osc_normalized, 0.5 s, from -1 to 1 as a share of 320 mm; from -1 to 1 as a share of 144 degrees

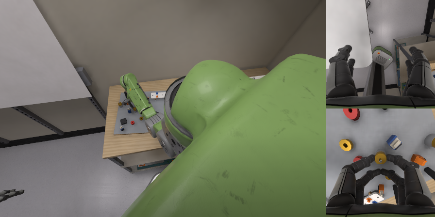R 527 -384 50, 0 0 -100, 100 -3 0, 22, tips 19 -18 146, 18 19 146, -18 6 141, -18 -6 141. L 515 323 201, 0 0 -100, 52 -85 0, 126, tips 18 74 147, 18 -74 147, -18 -74 147, -18 74 147. Base. Head -56 55. Camera 74 -60 778, 32 -48 -82, -83 -56 0

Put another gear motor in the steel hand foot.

[-0.114, -0.069, 0.109, -0.001, 0.000, 0.048, 0.89, 0.000, 0.000, 0.000, 0.000, 0.000, 0.000, 0.000, 0.000, 0.000, 0.000, 0.000, 0.000, 0.000, 0.000, 0.000, 0.000, 0.000, 0.000, -1.00, 0.000, 0.000, 0.000, 0.000, 0.000, 0.000, 0.000, 0.000, 0.000, 0.000, 0.000, 0.000, 0.000, 0.000, 0.000, 0.000, 0.000]
